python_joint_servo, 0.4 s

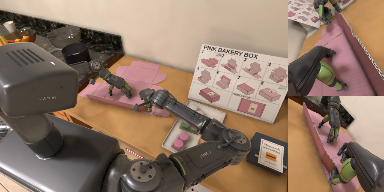R joints 70 42 -80 115 50 -48 34, 475 -25 54, 16 18 -97, 66 71 25, 29, tips 16 16 107, 16 78 107, 6 44 74, -10 40 66, -21 39 60. L joints 78 45 -86 81 111 -58 -53, 528 160 15, 3 -2 -100, -18 98 -2, 96, tips 15 11 122, 21 -106 124, 4 -105 125, -13 -107 122, -28 -104 102. Torso joints 387. Base. Camera -79 -308 714, 64 33 -69, 40 -92 -7
right.servo_j([1.230, 0.732, -1.393, 2.015, 0.872, -0.833, 0.593])
right.gripper.move(0.029)
right.move_thumb(0.016, 0.016, 0.107)
right.move_index(0.016, 0.078, 0.107)
right.move_middle(0.006, 0.044, 0.074)
right.move_ring(-0.010, 0.040, 0.066)
right.move_little(-0.021, 0.039, 0.060)
left.servo_j([1.362, 0.780, -1.495, 1.422, 1.941, -1.004, -0.930])
left.gripper.move(0.096)
left.move_thumb(0.015, 0.011, 0.122)
left.move_index(0.021, -0.106, 0.124)
left.move_middle(0.004, -0.105, 0.125)
left.move_ring(-0.013, -0.107, 0.122)
left.move_little(-0.028, -0.104, 0.102)
torso.move(0.387)
base.move(0.000, 0.000, 0.000)

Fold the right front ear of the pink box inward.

right.servo_j([1.341, 0.592, -1.441, 1.695, 1.470, -0.704, -0.100])
right.move_thumb(0.015, 0.016, 0.107)
right.move_index(0.015, 0.078, 0.107)
left.servo_j([1.347, 0.770, -1.514, 1.409, 1.928, -1.006, -0.928])
left.move_thumb(0.019, 0.009, 0.123)
left.move_middle(0.005, -0.102, 0.128)
